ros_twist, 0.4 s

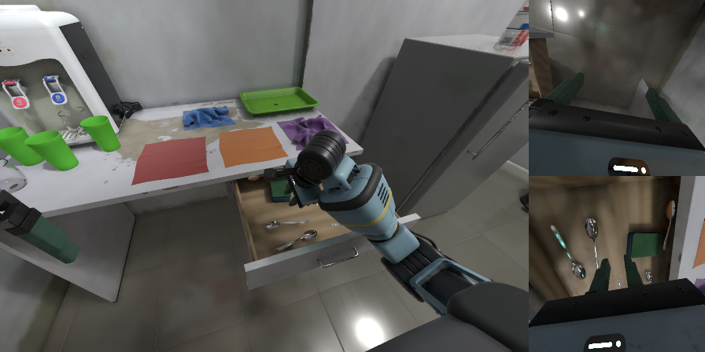R 555 -199 107, 34 6 -94, 94 5 34, 26. L 420 241 282, 0 0 -100, 0 100 0, 110. Base. Head -17 43. Camera 244 -25 514, 70 -21 -68, -29 -96 0

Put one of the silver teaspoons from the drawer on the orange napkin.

right_twist: {linear: {x: -0.031, y: 0.021, z: -0.029}, angular: {x: -0.06, y: 0.57, z: -0.30}}
right_gripper: {position: 0.026}
left_twist: {linear: {x: 0.000, y: 0.000, z: 0.000}, angular: {x: 0.00, y: 0.00, z: 0.00}}
left_gripper: {position: 0.110}
cmd_vel: {linear: {x: 0.000, y: 0.000}, angular: {z: 0.000}}
head: {pan: 0.00, tilt: 0.00}
